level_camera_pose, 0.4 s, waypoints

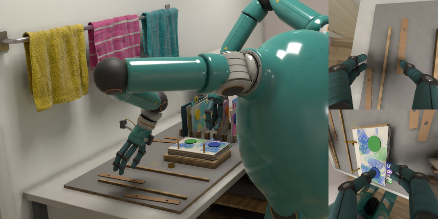R 135 543 1739, -24 90 -37, 41 44 80, 30, tips 0 -24 145, 12 23 147, -12 23 146. L -161 574 1459, -47 89 1, 44 23 87, 74, tips 0 46 146, 12 -45 146, -12 -45 146. Base. Camera 655, -2 26 97, 100 7 0
R534636685476590463541544580030t500500500i500500500m500500500 L460643615453589501544523587074t500500500i500500500m500500500 B500500500

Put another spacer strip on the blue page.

R534615684484596476524527593032t500500501 L459644614453588501544523587073t500500499
